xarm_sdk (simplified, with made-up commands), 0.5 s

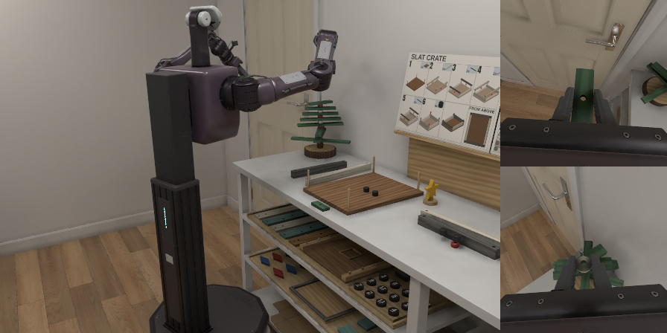R 730 -57 375, 54 45 -71, 64 -76 0, 22. L 665 405 387, 70 -12 -71, -18 -98 0, 29. Base. Camera -1064 -1387 668, 67 68 -30, 71 -71 -4
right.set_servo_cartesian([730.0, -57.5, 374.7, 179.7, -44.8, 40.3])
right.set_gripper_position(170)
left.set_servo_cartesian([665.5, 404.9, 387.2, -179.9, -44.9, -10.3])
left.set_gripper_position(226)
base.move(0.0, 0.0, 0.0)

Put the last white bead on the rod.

right.set_servo_cartesian([749.6, -37.7, 366.5, 179.7, -44.8, 40.3])
right.set_gripper_position(0)
left.set_servo_cartesian([665.8, 405.5, 386.9, -179.9, -44.9, -10.2])
left.set_gripper_position(2)
base.move(-0.2, -0.1, 0.0)
